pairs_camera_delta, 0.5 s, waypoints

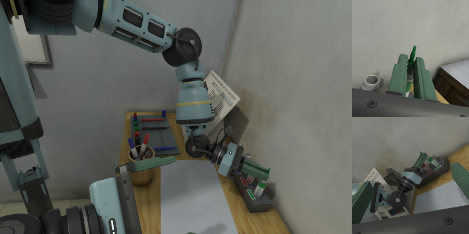R 2 130 298, 83 -9 55, 27 93 -26, 110. L 255 165 538, 88 35 -32, -45 40 -80, 10. Base. Camera 503, 11 -87 -49

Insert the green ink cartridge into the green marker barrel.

R: position x=+0 y=+0 z=+1 | L: position x=-1 y=+1 z=+1 rotation rx=+0.0 ry=+0.1 rz=+0.0 grip=+14 | base forward=+0 left=+0 turn_left=+0.0
